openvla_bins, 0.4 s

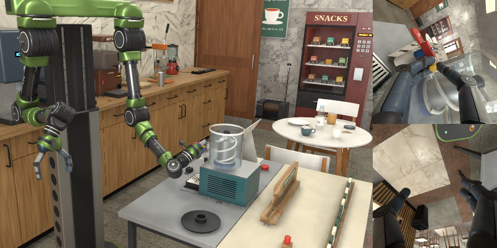R -515 188 1388, 10 98 16, 73 -18 66, 100, tips 0 -59 145, 12 58 147, -12 58 146. L 90 111 1801, 50 -19 85, 48 -75 -45, 2, tips 0 10 145, 12 -8 146, -12 -11 146. Base. Camera 1623, 3 -96 -29

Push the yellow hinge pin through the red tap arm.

128 128 128 128 128 128 202 128 128 128 128 128 128 128 128 128 128 128 128 128 128 128 20 128 136 130 128 121 129 128 119 130 128 128 128
